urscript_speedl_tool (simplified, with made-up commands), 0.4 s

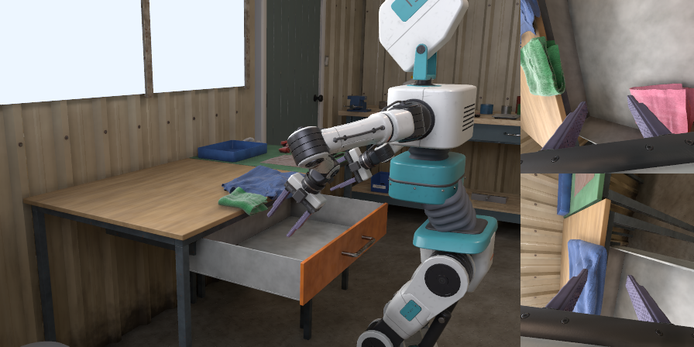R 280 472 2024, -74 50 46, 42 87 -26, 76. L 67 515 1578, -51 80 32, 68 60 -42, 80. Base. Camera 1303, 0 22 98, 100 0 0

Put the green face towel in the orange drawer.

right: speedl(in_tool([0.000, 0.000, 0.000, 0.00, 0.00, 0.00]), a=5)
right: rq_move(104)
left: speedl(in_tool([0.079, -0.080, 0.036, 0.58, -0.01, 0.00]), a=5)
left: rq_move(90)
set_base([0.000, 0.000, 0.000])
